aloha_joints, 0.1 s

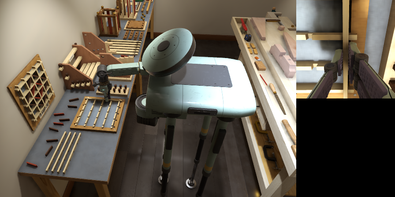R joints 99 98 -86 113 -82 90 14, 561 -308 47, 0 -1 -100, -1 -100 1, 9. Torso joints 615. Base. Camera 127 834 1133, 8 -73 -68, -99 -11 -1
[1.735, 1.714, -1.508, 1.970, -1.426, 1.573, 0.245, 0.07, 0.615, 0.000, 0.000, 0.000]

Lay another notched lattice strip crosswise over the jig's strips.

[1.733, 1.707, -1.517, 1.969, -1.430, 1.566, 0.244, 0.00, 0.615, 0.000, 0.000, 0.000]
